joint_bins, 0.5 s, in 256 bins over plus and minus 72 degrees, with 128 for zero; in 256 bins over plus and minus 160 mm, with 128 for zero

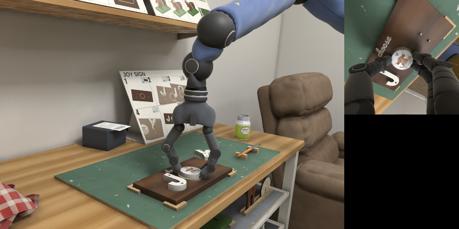R joints 124 10 -116 110 -59 25 -21, 649 98 52, -1 2 -100, -86 -51 0, 49, tips 0 -36 176, 15 35 178, -15 35 178. Torso joints 454. Base. Camera 239 724 345, 60 -78 -20, -79 -62 5

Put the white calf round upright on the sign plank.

128 126 128 128 127 127 129 58 128 128 128 128 128 128 128 128 128 128 128 128 128
